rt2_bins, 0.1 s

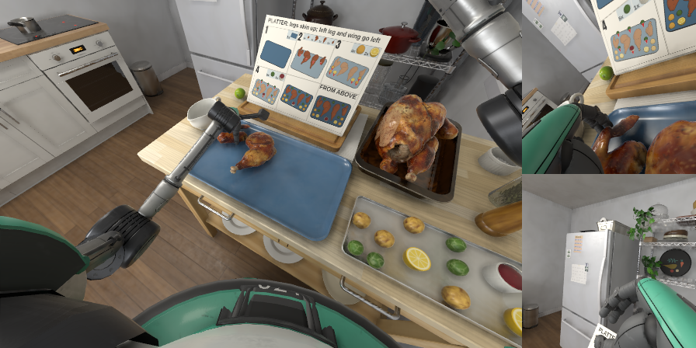R 723 34 430, 44 65 -62, 83 -3 55, 22, tips 15 28 125, 24 65 125, 6 65 125, -10 40 66, -22 39 59. L 603 185 36, 21 5 -98, -93 -29 -22, 72, tips 15 -3 125, 24 -90 125, 7 -91 125, -10 -41 59, -21 -41 54. Base. Head 9 50. Camera 95 12 480, 59 9 -80, 15 -99 -1

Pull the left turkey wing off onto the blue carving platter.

0 128 128 128 128 128 128 197 128 128 128 128 128 128 128 128 128 128 128 128 128 128 128 129 129 128 127 126 140 102 128 128 128 128 128 128 128 128 128 128 128 128 128 128 128 128 128 128 128 128
